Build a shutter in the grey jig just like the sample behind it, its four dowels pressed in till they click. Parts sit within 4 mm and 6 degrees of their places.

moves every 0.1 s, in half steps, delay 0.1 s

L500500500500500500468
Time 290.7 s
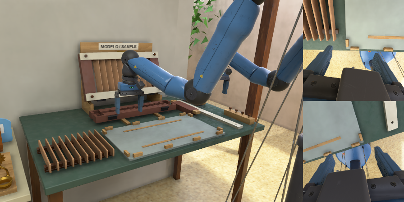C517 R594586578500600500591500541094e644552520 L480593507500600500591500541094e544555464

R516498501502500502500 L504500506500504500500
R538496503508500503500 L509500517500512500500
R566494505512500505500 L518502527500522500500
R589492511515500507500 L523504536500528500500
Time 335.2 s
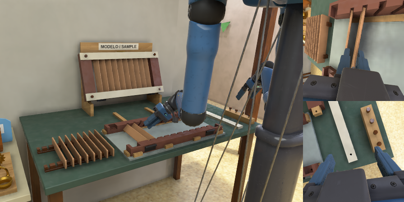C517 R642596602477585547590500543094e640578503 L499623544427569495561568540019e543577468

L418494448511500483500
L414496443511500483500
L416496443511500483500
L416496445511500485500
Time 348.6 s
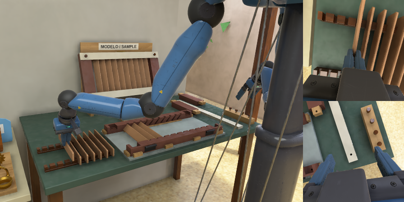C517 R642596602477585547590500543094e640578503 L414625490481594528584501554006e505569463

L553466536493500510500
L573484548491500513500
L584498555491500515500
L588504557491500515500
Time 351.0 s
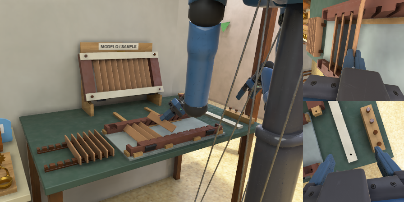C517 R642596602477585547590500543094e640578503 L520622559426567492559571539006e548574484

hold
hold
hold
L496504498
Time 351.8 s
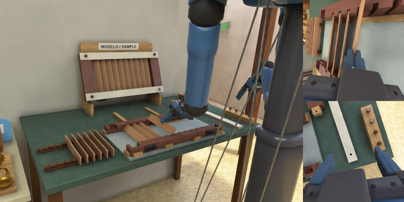C517 R642596602477585547590500543094e640578503 L520625558425566492559571538006e549574485

L483522487
L481524487
L479524486
L479522486
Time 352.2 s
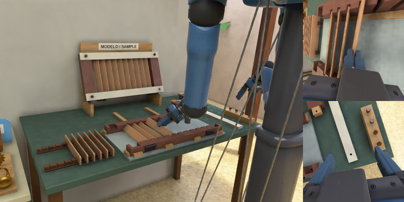C517 R642596602477585547590500544094e640578503 L515630555425566492559571538006e547575482

L483520489
L490512493
hold
hold
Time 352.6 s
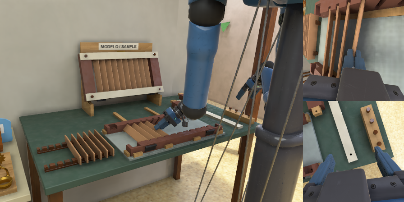C517 R642596602477585547590500543094e640578503 L513633553425566492559571539006e546575481

hold
L498502498500500500513
hold
hold
hold
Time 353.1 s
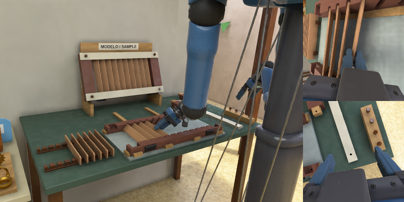C517 R642596602477585547590500544094e640578503 L513633553425566492559571538017e546575481

L502496502
L515482511
L527464518
L521452514502500496500
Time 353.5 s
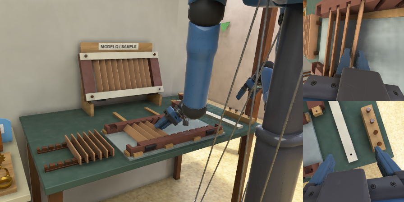C517 R642596602477585547590500544094e640578503 L515630555425566492559571538019e547575481

L502452502505500492500
L466470477507500488500
L431488455509500487500
L418496446511500485500
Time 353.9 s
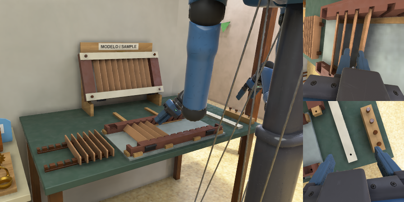C517 R642596602477585547590500544094e640578503 L511622553430572495564565541019e546576478

L418498446511500485500
L420498448509500487500
L420496448509500487500
L420496448511500485500
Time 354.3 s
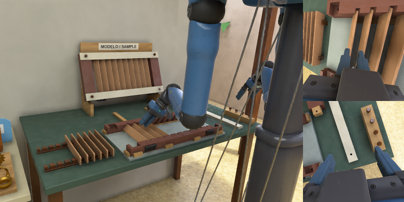C517 R642596602477585547590500544094e640578503 L493622540440580502571553546019e543578462

L420496448511500485500
L420496448509500487500
L420496448509500487500
L418496448509500485500
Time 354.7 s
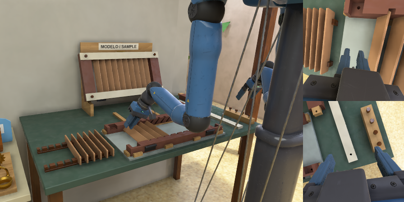C517 R642596602477585547590500544094e640578503 L475621529450586508577540549019e545578456

L420496450509500485500
L420496450509498487500
L420496448509498487500
L420494448509500485500
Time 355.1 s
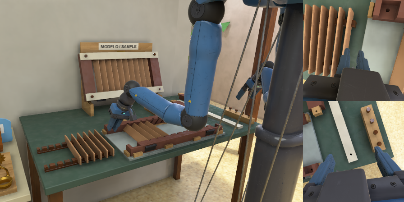C517 R642596602477585547590500544094e640578503 L456620517460591515581527552019e543578459

L418496448509500485500
L418496448509500485500
L420494448509500485500
L426494450509500487500
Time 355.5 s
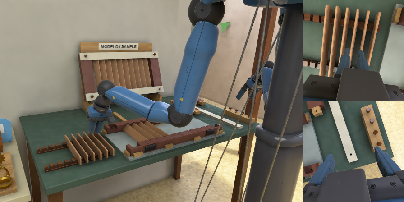C517 R642596602477585547590500544094e640578503 L438619505472593523584512554019e531577464

L431494455509498487500
L446496466507498490500
L466496477502500494500
L485498489
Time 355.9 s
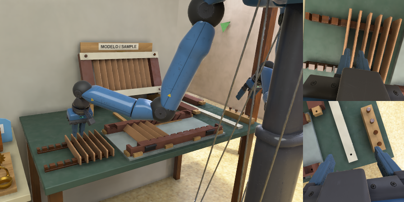C517 R642596602477585547590500544094e640578503 L424618496480594528584501554019e515573464

L496498496500500500500
hold
hold
L494514498
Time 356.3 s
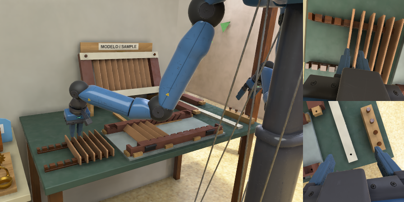C517 R642596602477585547590500544094e640578503 L423618495481594528584501554019e512572464

L487530493
L485540491
L489544491
L492540495
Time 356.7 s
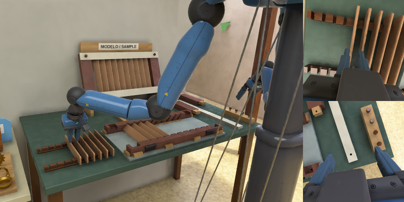C517 R642596602477585547590500544094e640578503 L421625494481594528584500554019e511572464

L498534498500500500481
L502528498
L502520500
L500510500
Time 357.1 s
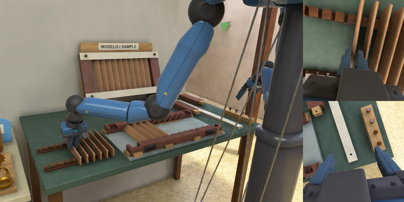C517 R642596602477585547590500544094e640578503 L420633494481594528584500554008e510571464

hold
hold
hold
L500486500
L500466500
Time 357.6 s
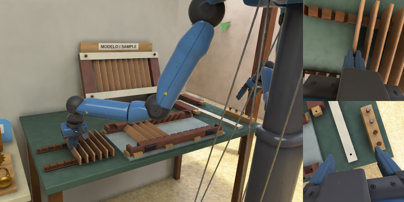C517 R642596602477585547590500544094e640578503 L420633494481594528584501554006e510571464

L500450500
L506442502
L525450516498500504500
L550466532495500510500
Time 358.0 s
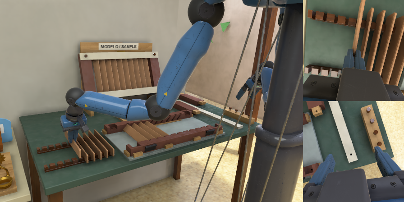C517 R642596602477585547590500543094e640578503 L420623494481594528584501554006e510572464

L569484545493500512500
L578496552491500513500
L582502554491500513500
L582502552491500513500
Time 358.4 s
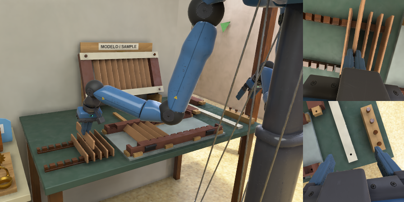C517 R642596602477585547590500543094e640578503 L434619503473593523583511554006e525576465

L582502552491500513500
L582504552491500513500
L582502552493500513500
L582502554493502513500
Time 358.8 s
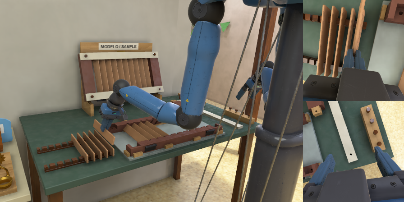C517 R642596602477585547590500543094e640578503 L453619515463591516581524553006e540578461

L582502554491502513500
L580502552491500513500
L582502552491500513500
L582502552491500513500
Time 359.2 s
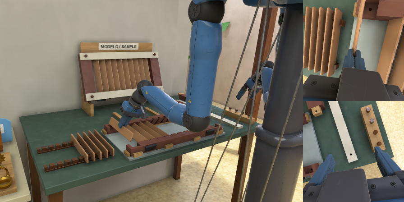C517 R642596602477585547590500543094e640578503 L471619527452587510578537551006e545578456

L582502554491500513500
L582502554491500511500
L582502554491500511500
L582502554491500511500
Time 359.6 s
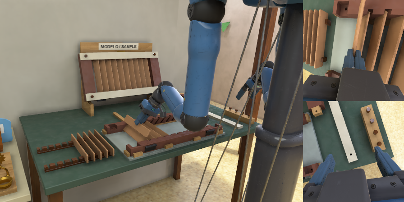C517 R642596602477585547590500543094e640578503 L490620539443582504573549548006e543578459

L580502554491500513500
L582500554491500513500
L582500554489500511500
L582500552489500511500
